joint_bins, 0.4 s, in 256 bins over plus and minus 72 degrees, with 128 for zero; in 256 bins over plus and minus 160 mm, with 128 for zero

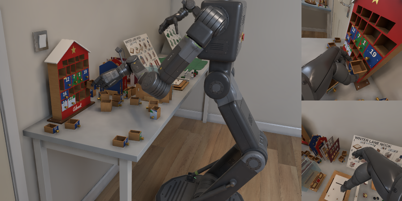R joints 3 61 34 100 90 -89 11, 382 -461 337, 0 50 -87, 100 0 0, 96, tips 15 -12 123, 21 106 124, 4 106 125, -13 107 122, -28 104 102. L joints 34 15 -54 88 -27 -92 149, 572 149 132, 80 -8 -59, -10 -100 0, 25, tips 15 -19 124, 15 -71 125, 6 -45 62, -10 -43 56, -22 -42 51. Torso joints 376. Base. Camera -179 1388 587, 32 -88 -35, -94 -35 3

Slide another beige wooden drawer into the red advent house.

128 128 128 128 128 128 128 255 128 128 128 128 128 128 128 128 128 128 128 128 128 128 128 129 127 129 125 129 131 129 25 128 128 128 128 128 128 128 128 128 128 128 128 128 128 128 128 128 128 128
